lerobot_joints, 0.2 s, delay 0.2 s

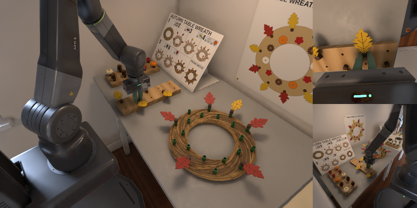R joints -22 35 114 5 29 117, 418 73 42, 1 7 -100, -99 15 0, 13. Torso joints 425. Base. Camera 72 -503 618, 46 58 -67, 77 -64 -3
{"j1.pos": -22.3, "j2.pos": 35.1, "j3.pos": 114.0, "j4.pos": 5.0, "j5.pos": 28.5, "j6.pos": 116.8, "grip.pos": 12, "t1.pos": 425.1, "forward.pos": 0.0, "left.pos": 0.0, "turn_left.pos": 0.0}

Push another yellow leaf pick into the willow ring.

{"j1.pos": -21.5, "j2.pos": 29.0, "j3.pos": 113.3, "j4.pos": 4.4, "j5.pos": 35.2, "j6.pos": 117.2, "grip.pos": 9, "t1.pos": 425.2, "forward.pos": -0.1, "left.pos": 0.1, "turn_left.pos": 0.0}
